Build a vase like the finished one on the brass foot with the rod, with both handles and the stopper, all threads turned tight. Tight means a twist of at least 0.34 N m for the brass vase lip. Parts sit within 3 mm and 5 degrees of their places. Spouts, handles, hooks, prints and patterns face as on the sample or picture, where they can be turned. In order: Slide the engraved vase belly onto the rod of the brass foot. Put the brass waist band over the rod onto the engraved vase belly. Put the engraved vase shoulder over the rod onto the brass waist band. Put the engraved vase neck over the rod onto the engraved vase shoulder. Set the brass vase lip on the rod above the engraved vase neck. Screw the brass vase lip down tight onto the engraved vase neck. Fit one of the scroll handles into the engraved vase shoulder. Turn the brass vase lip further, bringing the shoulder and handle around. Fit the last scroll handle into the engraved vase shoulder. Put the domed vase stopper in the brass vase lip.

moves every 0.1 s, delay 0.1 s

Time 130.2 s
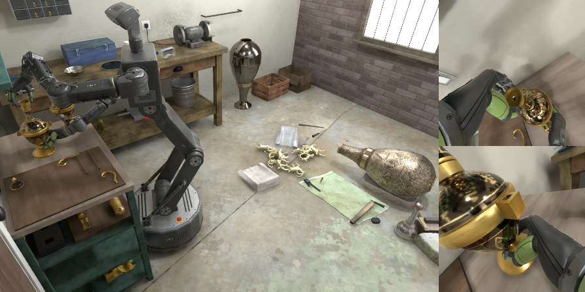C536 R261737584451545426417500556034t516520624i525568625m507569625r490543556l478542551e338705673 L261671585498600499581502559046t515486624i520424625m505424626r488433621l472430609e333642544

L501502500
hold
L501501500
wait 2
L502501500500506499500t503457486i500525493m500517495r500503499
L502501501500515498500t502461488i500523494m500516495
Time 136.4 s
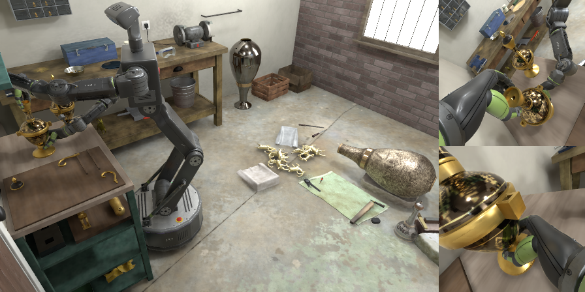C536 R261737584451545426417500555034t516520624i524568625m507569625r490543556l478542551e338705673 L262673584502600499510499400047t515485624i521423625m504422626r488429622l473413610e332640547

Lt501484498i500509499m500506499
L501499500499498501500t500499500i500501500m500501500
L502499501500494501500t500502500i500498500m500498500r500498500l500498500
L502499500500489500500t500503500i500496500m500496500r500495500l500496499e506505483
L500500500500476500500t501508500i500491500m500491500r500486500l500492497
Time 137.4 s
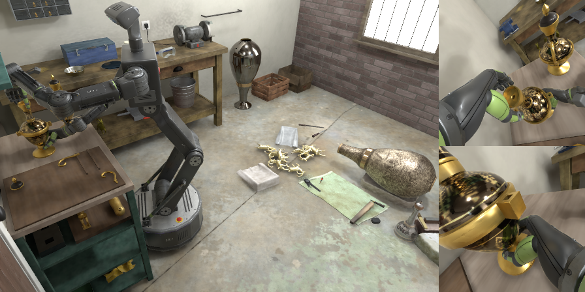C536 R261737583451545426417500555034t516520624i524568625m507569625r490543556l478542551e338705673 L262674585501600498576498435070t515496624i521411626m504411626r487411622l473407608e339645529

Re498500500 L499499502501448500500l500501501
L499499502500447500500
L498497501500447501500
L499499501500448500500
L499499500500448500500t500495500i500504500m500505500r500504500l500504500e483489540
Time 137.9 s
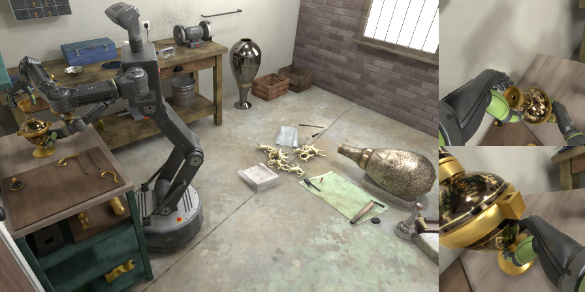C536 R261737583451545426417500555034t516520624i524568625m507569625r490543556l478542551e338705673 L261673585500600500597500524069t515495624i521411626m504411626r487411622l473410609e337642533

L500499499499447499500l500504500
L500499499499455499500t500495500i500504500m500505500r500505500l500503500
L501501501499474499500t500496500i500504500m500505500r500505500l499499499
L502500500500489500500t500496500i500505500m500506500r500505500l499497498
Lt500496500m500506500r500505500l499495498
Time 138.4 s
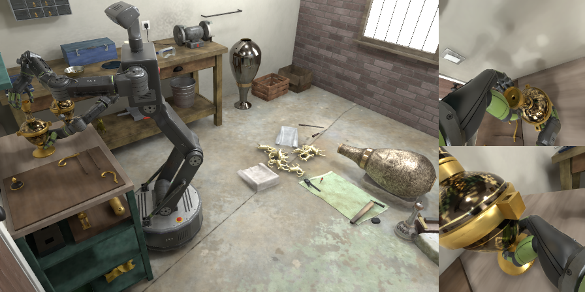C536 R261737584451545425417500555034t516520624i524568625m507569625r490543556l478542551e338704673 L261673585500600499557501582057t515489624i521417626m504418626r488418622l473418611e331638553

L501499499500501500500t500496500i500505500m500506500r500505500l499492498
L501499500500503499500t500496500i500505500m500501499r500505500
L501499501500513500500t500501500i500505500r500505500
L501499501500533500500t500496500i500502500m500503499r500505500e508502468
L502499501500548500500t500485498i500507499m500507499
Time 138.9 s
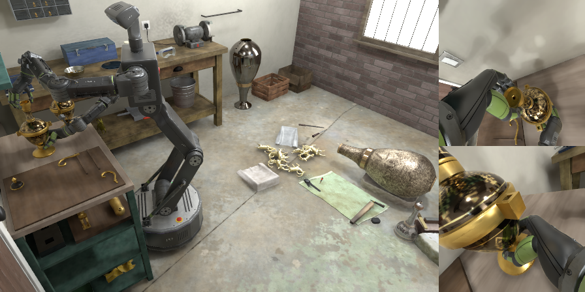C536 R261737584451545425417500555034t516520624i524568625m507569625r490543556l478542551e338704673 L261673585500600499568501574051t515487624i521422626m504420625r488425622l472410609e331639551

L503499500500553500500t501474495i500513498m500509499l500501500
L503500500501554500500t501471493i499516497m501510498e516507460
L503500500501555500500t501472493i499517496m501512497r500501500l500501500
L502499500501553500500r500502500l500502501
Rt503543482i496477491 L502499500501550499500i500518496e507507489
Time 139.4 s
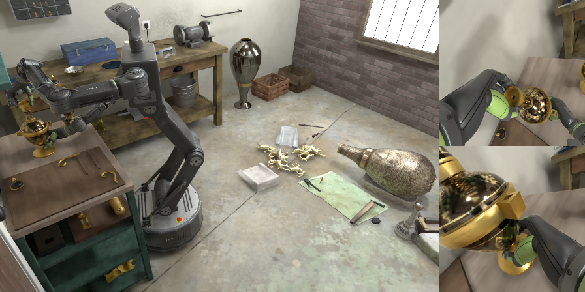C536 R261737584450545426417500555034t516520624i524568625m507569625r490543556l478542551e337705673 L262673585501600498599499484047t516483624i521422625m504421626r488428622l472411609e339642530

L502499500500547499500i500518497
L502499500500547500500l500499500
L502499500501547500500
L502499500501544500500
L502499500500539500500e485488532
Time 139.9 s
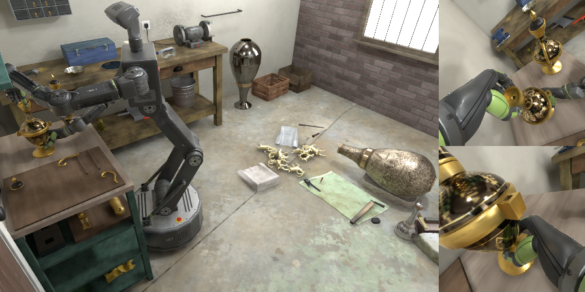C536 R261736583451545426417500555034t515519624i523568625m506569625r490543556l478542551e338704673 L262673585501600499552499414047t516484624i522422625m504422625r488429622l472412610e338645531

L501499500500536500500
L502499500500525500500
hold
hold
hold
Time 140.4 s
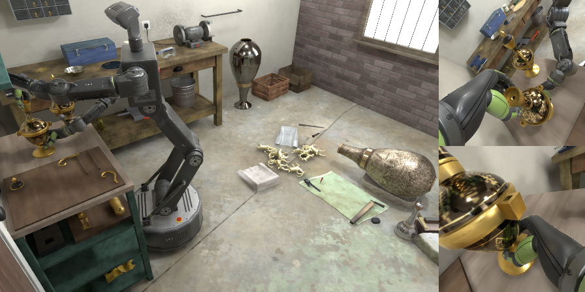C536 R261736583451545426417500555034t515519624i523568625m506569625r490543556l478542551e338704673 L262673584502600499510499401047t515484624i522423625m504422625r488429622l472412610e332639546

Lt501481497i499511499m500508499
L501499501499499501500t500496500i500503500m500502500l500499500
L501499501499495501500t500502500i500499500m500499500r500498500
L501500500500489500500t500503500i500496500m500496500r500496500l500497499
Rt502543482i498477492 L501500500500476500500t501506500i500493500m500493500r500490500l500494498e511508470
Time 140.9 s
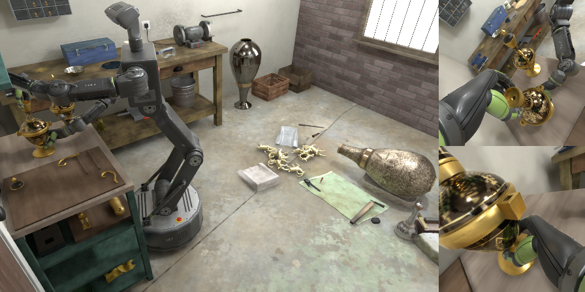C536 R261736583451545426417500555034t515519624i523568625m506569625r490543556l478542551e338704673 L263673585501600499515498401051t514487624i522422626m504421626r488428622l472411609e333640544

L500499500500464500500t501511500i500488500m500488500r500483500l500491496
L501499500500457500500t500508500i500492500m500493500l500495498
L500499501500454500500t500503500l500499500
L500500502500453500500l500503501e508500486
L500499503500451500500l500504502
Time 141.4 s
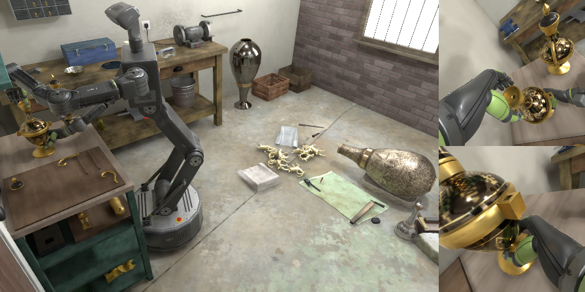C536 R261737583450545426417500556034t515520624i524568625m507569625r490543556l478542551e338705673 L262673585501600498576498435070t515496625i522411626m504411626r487411622l472405607e340642528

Re500500499 L499499502500450500500e497497506
L498498501500449501500
L499499501500448501500
L499499501500448500500e486485531
L499500500500448500500t500496500i499503500m500505500r500504500l500504500
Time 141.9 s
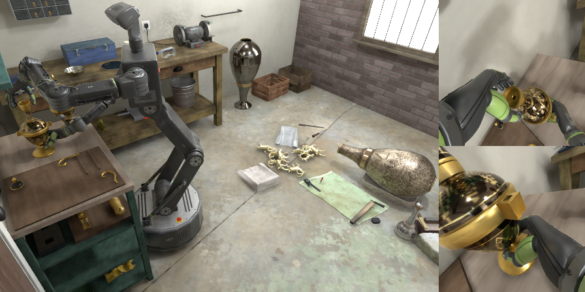C536 R261737583450545426417500556034t515519624i524568625m507569625r490543556l478542551e337705673 L261673585500600499598500522069t515495625i522411626m504411626r487411622l473411609e337640532

L499499499500447500500l500504500
L500500500500454499500t500496500m500505500r500504500l500502500
L501498500499472499500t500496500i500503500m500505500r500504500l499498499
L501499500499488500500t500496500i500503500m500505500r500505500l499497498
Lt500496500i500503500m500505500r500505500l499496498
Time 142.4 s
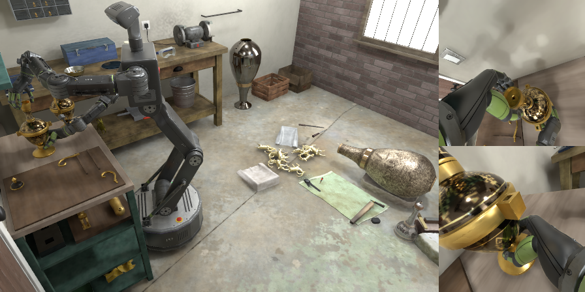C536 R261737584451545425417501555034t515519624i524568625m507569625r490543556l478542551e338704673 L261673585500600499558501582059t515490625i521415626m504418626r488416622l474418611e331636552

Lt500496500i500504500m500506500r500505500l499492498
L501500500500503499500t500496500m500506500r500505500
L501500500500512499500t500501500i500504500m500500499r500505500e503498488
L502499501501531500500i500505500r500506500
L502499501501547500500i500506500r500506500
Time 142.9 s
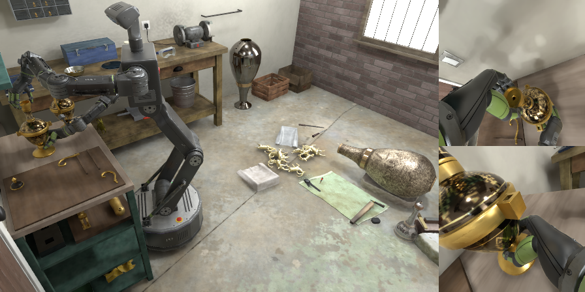C536 R261737584451545425417501555034t515520624i524568625m507569625r490543556l478542551e338704673 L261673585501600498567501574052t516487625i521420626m503421626r488424622l472410609e331635551

L503499500501553500500t500497500i500502500m501501500r500502500e515506455
L503500501501554500500t500486499i500507499m500504500
L503499501501554500500t501475496i500512498m500507499l500501500
L503499501500553500500t501472494i500516497m500509498e511508477
L502499500500551500500i500517497l500501500
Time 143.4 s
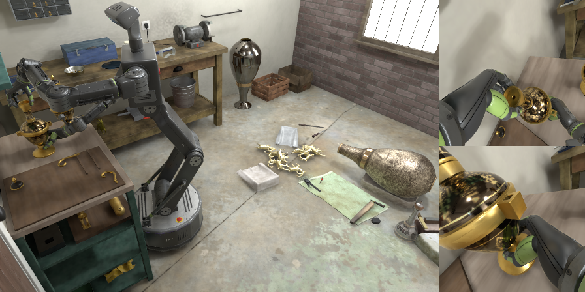C536 R261737584451545426417500556034t515520624i524568625m507569625r490543556l478542551e338704673 L262673585501600499599498487048t515484625i521421626m504421625r488427622l473411609e339639530

L502499500501548500500t502473493i500519496m501512497r500502499l500502501
L502499500501547500500e496506507
L502499500500548500500r500501500
L502499500500545500500l500499500
L502499500500540500500
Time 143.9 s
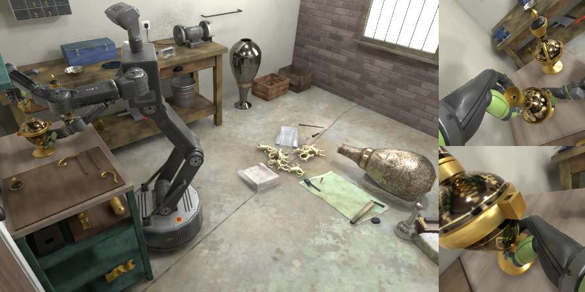C536 R261737584451545426417501556034t515520624i524568625m507569625r490543556l478542551e337705673 L262674585502600499552498415047t515484624i521422626m504421625r488429622l473413610e339642530

Re500499499 L502499500500536501500e485486539
L502499500500526501500
L502498500500512500500
hold
hold
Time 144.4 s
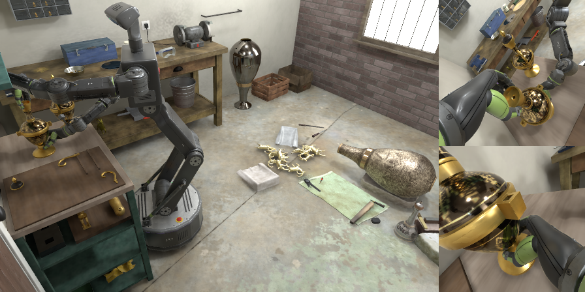C536 R261737584451545426417501556034t515520624i524568625m507569625r490543556l478542551e337705673 L262674584501600499510499400047t515484624i521422625m504422625r488429622l473412610e333638545

Lt503473494i499516497m500510498
Lt501487498i500508499m500505499
L502499501499498501500t500501500i501500500m501500500l500499500
L502499501500495501500t500502500i500498500m500498500r500497500l500498499
L502499500500489500500t500504500i500495500m500495500r500495500l500496499
L501499500500476500500t501510500i500488500m500488500r500482500l500490496
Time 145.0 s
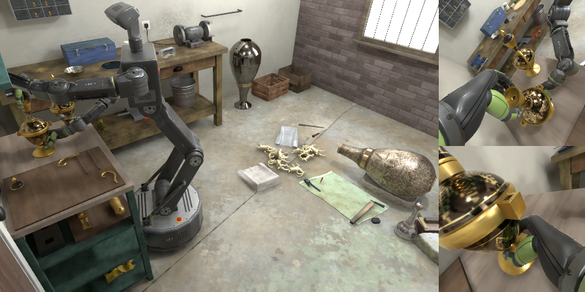C536 R261737584451545426417501556034t515520624i524568625m507569625r490543556l478542551e337705673 L262673585501600499513499401051t514487624i521422626m504421625r488428622l473411609e333639543

L500500500499463500500i500491500m500490500r500485500l500493497
L500500500500457500500t501506500m500495500l500498499e516502466
L500499501500456500500t500501500l500503502
L500499502500455500500m500501500l500504502
L500499502500454500500t500499500l500504502e503498494
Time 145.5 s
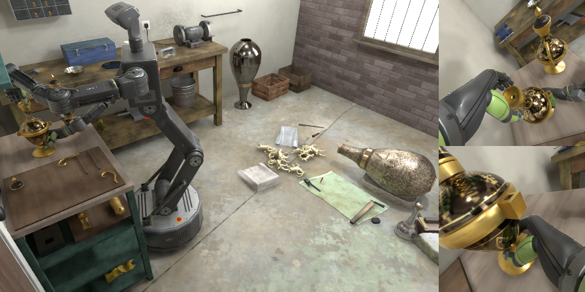C536 R261737584451545426417500556034t515520624i524568625m507569625r490543556l478542551e337704673 L262674585501600498570498428070t515496624i521411626m504411625r488411622l472405607e340640528

L499499502501452501500
L499499501500450501500
L498498500500449500500
L499499501500448500500e485486532
L499499500500448500500t500495500i500504500m500505500r500504500l500506501
